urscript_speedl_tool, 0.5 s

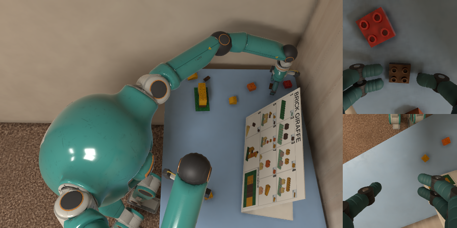R 39 899 258, 0 100 0, 43 0 90, 55, tips 0 -37 145, 12 35 146, -12 35 146. L 453 1244 891, -1 100 2, -31 2 -95, 45, tips 0 32 129, 12 -31 130, -12 -30 130. Base. Camera 1253, -2 86 51, 100 2 0

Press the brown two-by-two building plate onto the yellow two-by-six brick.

speedl(in_tool([0.000, 0.000, 0.000, 0.00, 0.00, 0.00]), a=5) # right
rq_move(142) # right
set_thumb([0.000, 0.000, 0.000]) # right
set_index([0.000, 0.000, 0.000]) # right
set_middle([0.000, 0.000, 0.000]) # right
speedl(in_tool([0.001, 0.001, 0.020, 0.00, 0.00, 0.00]), a=5) # left
rq_move(176) # left
set_thumb([0.000, -0.012, 0.000]) # left
set_index([0.000, 0.009, 0.002]) # left
set_middle([0.000, 0.008, 0.000]) # left
set_base([0.000, 0.000, 0.000])
